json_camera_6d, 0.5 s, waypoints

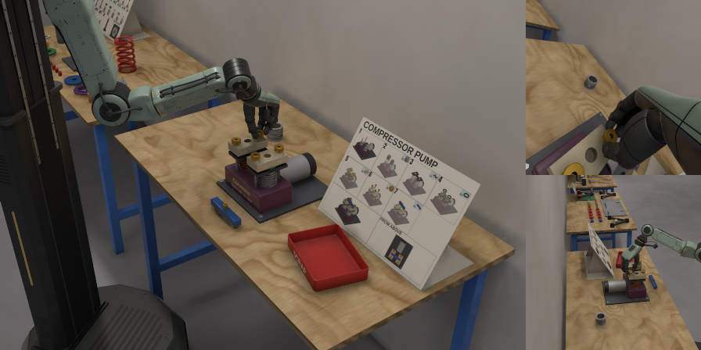R -11 -131 1908, 1 84 54, 57 -45 69, 18, tips 19 38 148, 30 76 149, 8 74 148, -14 52 67. Base. Camera 1103, -1 -84 -54
{"arm": {"position": [-0.011, -0.131, 1.908], "rotation": [-0.825, -0.295, 0.482, 0.565, -0.448, 0.693], "gripper": 0.018, "thumb": [0.019, 0.038, 0.148], "index": [0.030, 0.076, 0.149], "middle": [0.008, 0.074, 0.148], "ring": [-0.014, 0.052, 0.067]}, "base": [0.000, 0.000, 0.000]}

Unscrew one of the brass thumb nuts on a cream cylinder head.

{"arm": {"position": [-0.012, -0.132, 1.908], "rotation": [-0.988, 0.087, -0.131, -0.158, -0.532, 0.832], "gripper": 0.003, "thumb": [0.021, 0.050, 0.145], "index": [0.029, 0.069, 0.148], "middle": [0.008, 0.069, 0.146], "ring": [-0.014, 0.051, 0.067]}, "base": [0.000, 0.000, 0.000]}
